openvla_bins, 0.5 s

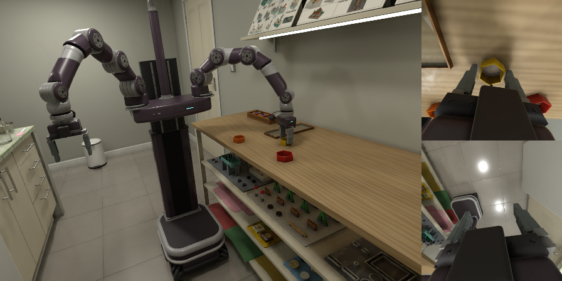R -493 51 864, 10 94 34, -91 22 -34, 94. L 392 -6 1248, 9 94 34, 22 31 -92, 64. Base. Camera 478, -10 -94 -33

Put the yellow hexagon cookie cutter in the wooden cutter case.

128 128 128 128 128 128 255 127 128 128 128 128 128 130 128 128 128
